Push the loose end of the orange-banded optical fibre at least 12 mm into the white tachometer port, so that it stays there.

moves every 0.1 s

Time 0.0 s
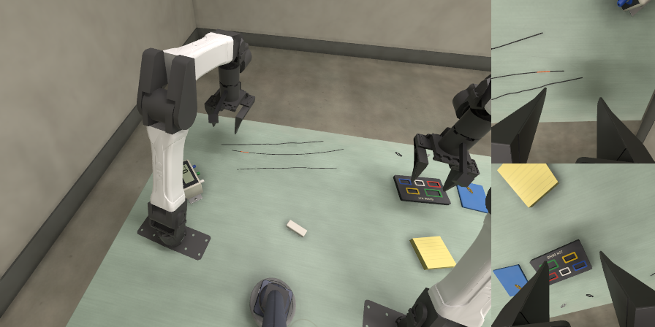C552 R619635336498600498407499537075 L482637389501600499407501536075

L500500500500500500489
L502505499499505500500
L506512497498512500488
L510518496498523499500
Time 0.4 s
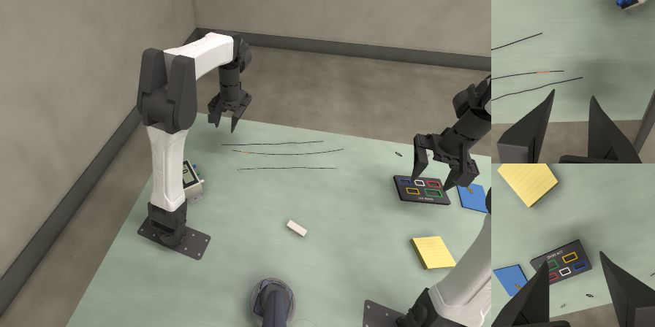C552 R619635336498600498407499537075 L482637389501600499408501538052

L515524495497534498489
L518528494497542498500
L519529496498547497489
L518529498498549497500
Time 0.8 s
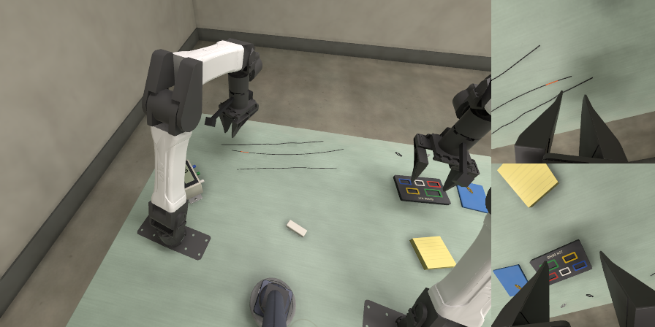C552 R619635336498600498407499537075 L487642386501600497425503566030

L517528499499551497500
L517526501500551497500
L517523501501552496500
L517521502502552496500
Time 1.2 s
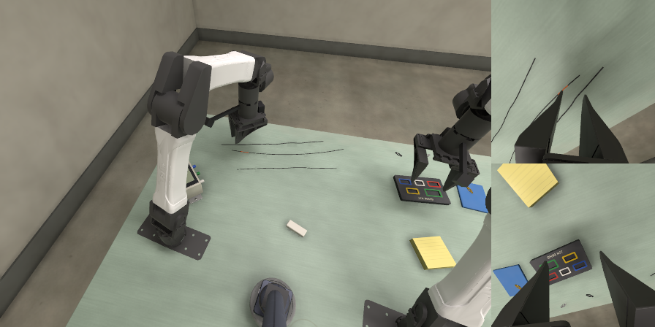C552 R619635336498600498407499537075 L491647385501600496460504592030

L517518502503552495500
L515515503503549495500
L514512504503543495500
L511506505504533494500
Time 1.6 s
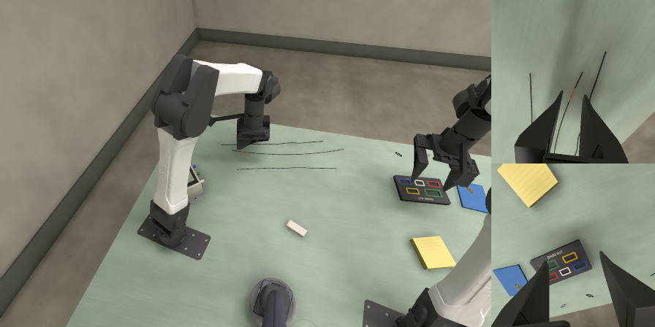C552 R619635336498600498407499537075 L493653385501600494499506600030

L509501506504523495500
hold
hold
L506495503503506496489
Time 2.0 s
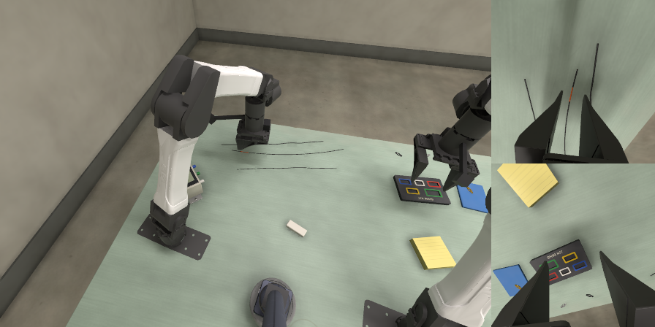C552 R619635336498600498407499537075 L494655386502600495512505599030

L502500501503503497500
L499506500
L497512500
L496515501502502498500
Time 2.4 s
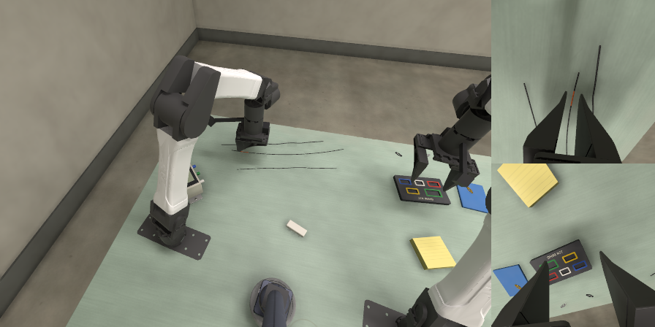C552 R619635336498600498407499537075 L493657385501600495513505599019

L498515503502502498500
L500515504501502499500
L500515504
L499516502499501500500
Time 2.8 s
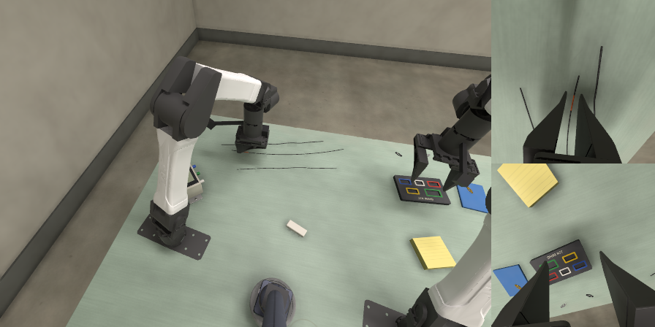C552 R619635336498600498407499537075 L493660386502600496514503599019

L498518501
L497518499
L497518499
L497516498
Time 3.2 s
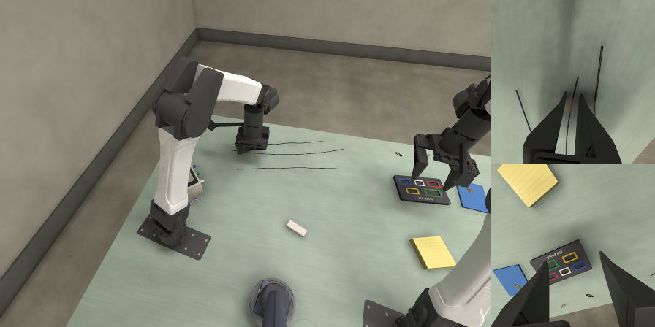C552 R619635336498600498407499537075 L493662386502600496514504599019

hold
L497515498498501501481
hold
hold
hold
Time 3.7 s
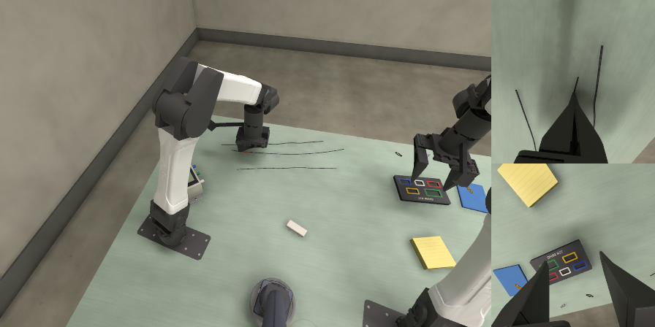C552 R619635336498600498407499537075 L493662386502600496514504599000

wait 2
L499498501500501499500
L501483504502500498500
L500474501502494498500
L498468496502487498500
L492465482501479499500
L487466467500471500500
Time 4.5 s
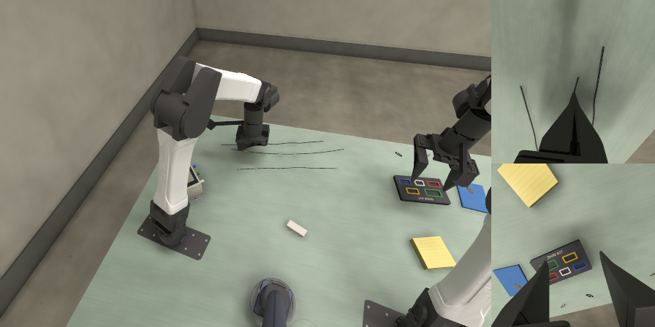C552 R619635336498600498407499537075 L493658385503600496509504599000

L486474457500467500500
L484485448499464500500
L482495443498462501500
L481500443498461501500
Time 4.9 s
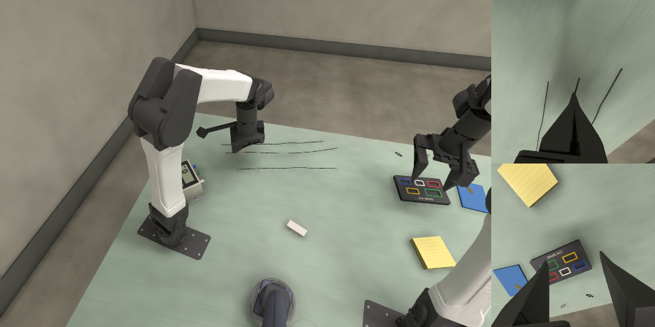C552 R619635336498600498407499537075 L488652374504600498482503598000

L477500449499463500500
L473500458501467499500
L473500469
L476500479503486498500
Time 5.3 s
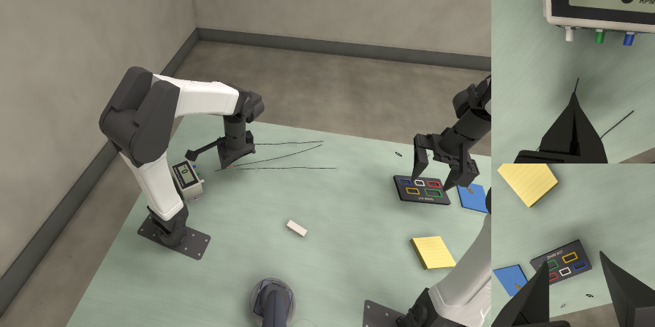C552 R619635336498600498407499537075 L480653359502600496455504589000

L484501489
L492501496
hold
hold
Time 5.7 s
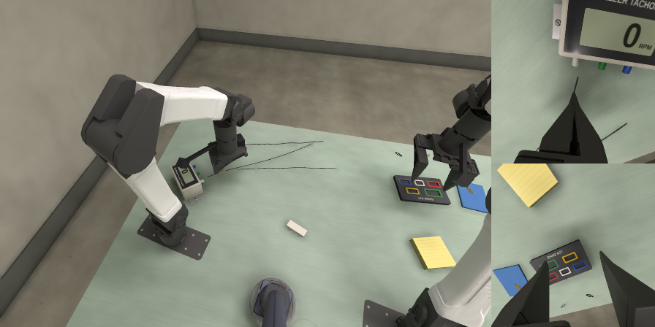C552 R619635336498600498407499537075 L476653356503600497450504587000

L498500499501498499500
L496500495
L495501492500497500500
L494501490
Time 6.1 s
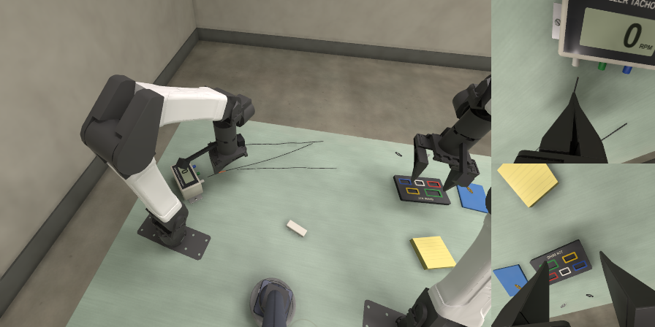C552 R619635336498600498407499537075 L476653356503600497450504587000

hold
hold
L498500496
hold
hold
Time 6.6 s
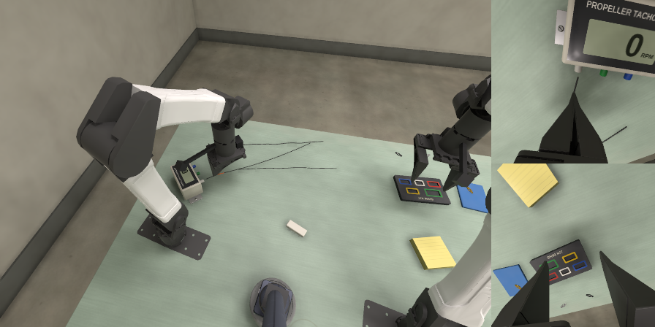C552 R619635336498600498407499537075 L475653354503600497449504586000

L496503494497497502500
L494505491495497504500
L494505491494497504500
hold
L495505492
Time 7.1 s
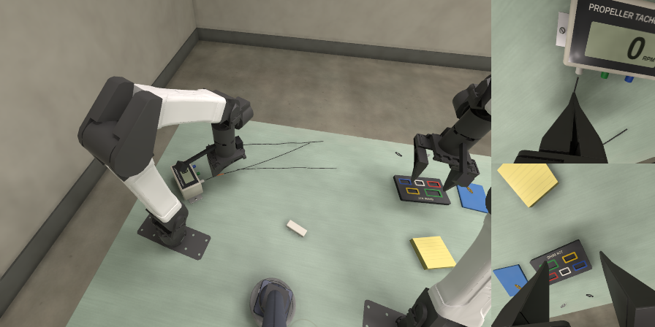C552 R619635336498600498407499537075 L475654353501600495448505585000

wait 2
L498498496500498500500
L499495498502499499500
L499495499
hold
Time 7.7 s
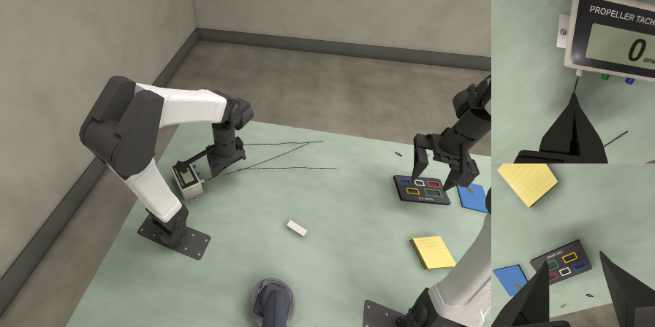C552 R619635336498600498407499537075 L475654353501600495448505585000

hold
L498497498
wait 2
L497498498
L495498498500499502500
L492497496500499504500
L489496494499499505500
L488496493
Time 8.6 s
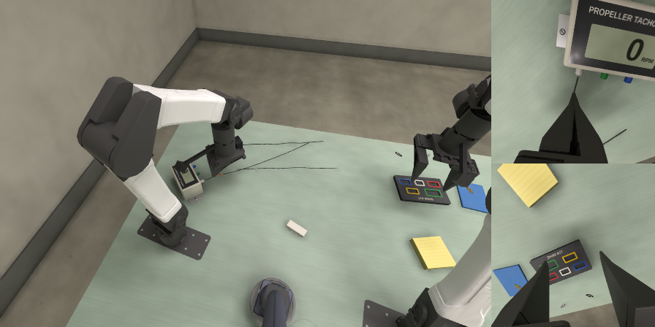C552 R619635336498600498407499537075 L474653353501600496448504585000

L489497493499499505500
hold
hold
L494498496
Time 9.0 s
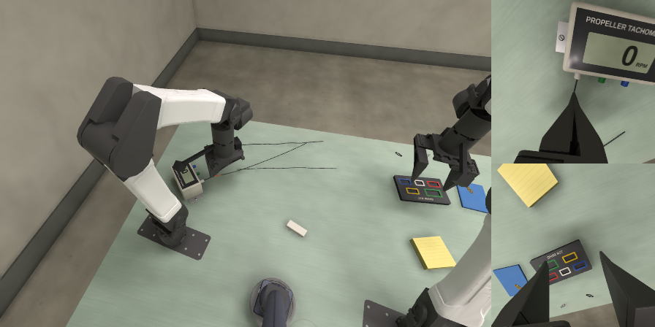C552 R619635336498600498407499537075 L473653353498600495448504585000

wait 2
L492499495
L490500494500500501500
L487500491499500502500
L484500489498500503500
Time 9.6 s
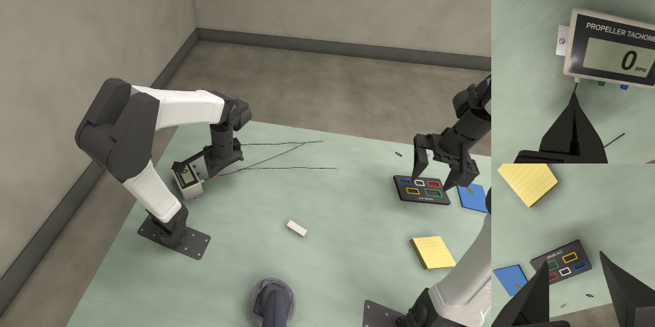C552 R619635336498600498407499537075 L472653352498600495448503585000

L482499487496500504500
L480499485495500506500
L481498485
hold
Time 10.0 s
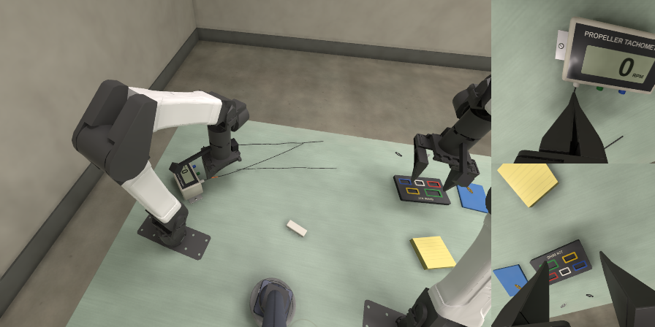C552 R619635336498600498407499537075 L471653351498600494447504585000

hold
L488499491497500504500
L492500495499500502534
L492500496
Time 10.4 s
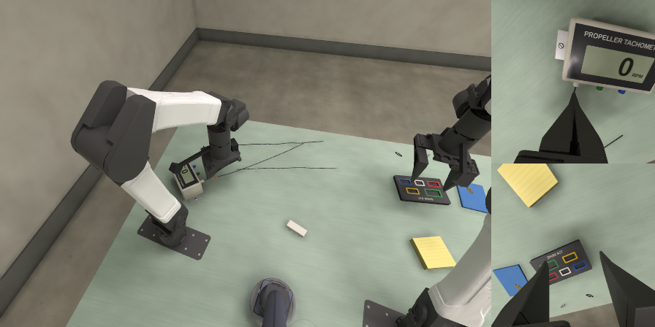C552 R619635336498600498407499537075 L471653351498600495447503585010

hold
L493499497
L494498497500500502506
L497490501501500501500
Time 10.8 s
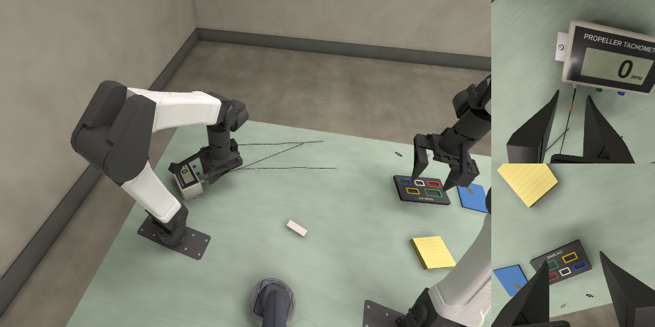C552 R619635336498600498407499537075 L470653351498600494447504585040

L501481504503500500507
L504470505
L508459506504500499506
L508454505
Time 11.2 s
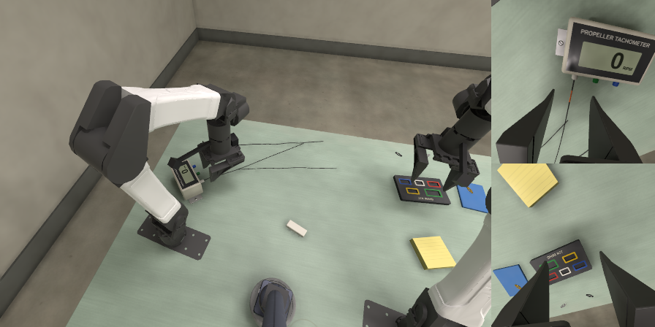C552 R619635336498600498407499537075 L472647353499600496448503585053

L506454501502500501507
L502461497499499502500
L500468495497499503500
hold
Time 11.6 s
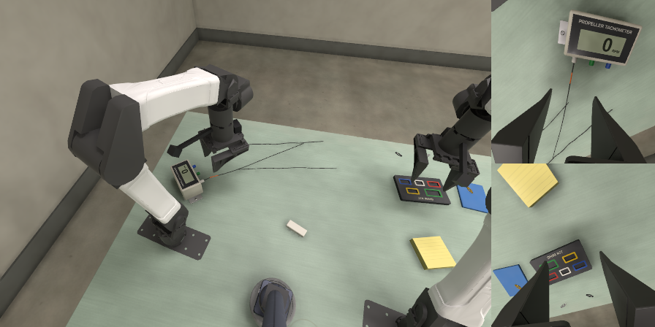C552 R619635336498600498407499537075 L474637354500600498448502585060

L497487494
hold
hold
L501506499499499501490
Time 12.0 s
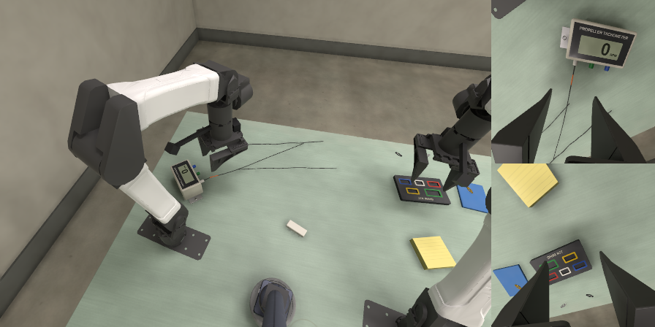C552 R619635336498600498407499537075 L473635353498600496448503585060

L502517501500498500480
L503527502499496499500
L502536501498495498490
L503539502498495497500
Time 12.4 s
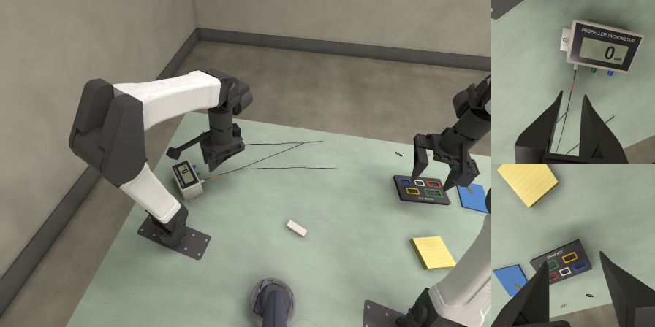C552 R619635336498600498407499537075 L473641352498600494446504584030

L505539503499495496490
L505538505500495496500
L505538505501495496500
L505535505
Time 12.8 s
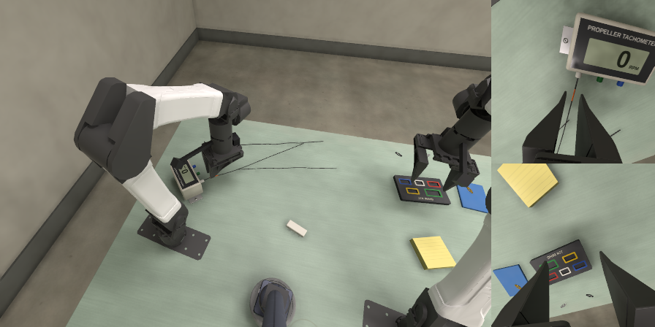C552 R619635336498600498407499537075 L473650352500600493444506583020

L504530504501496497500
hold
hold
hold
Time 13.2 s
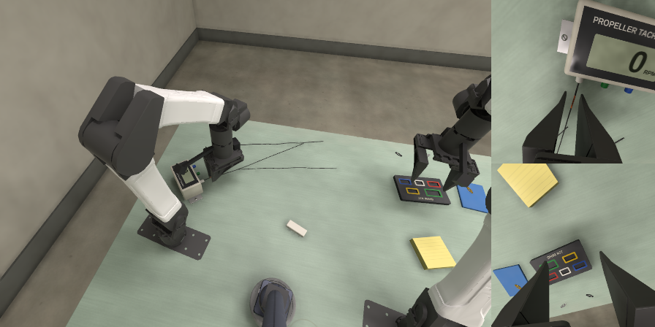C552 R619635336498600498407499537075 L474655353501600494444506582020

L502507501
hold
L500506498499497499480
hold
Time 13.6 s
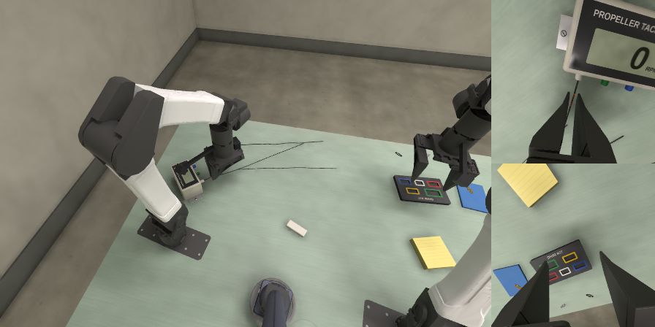C552 R619635336498600498407499537075 L474655354502600495443505582001

hold
L499505498498498500500
L499504497
L496502494497500501500
L493500492495502503500
L492500490
L491499490495503503500
L492500490
L492500490495502503500
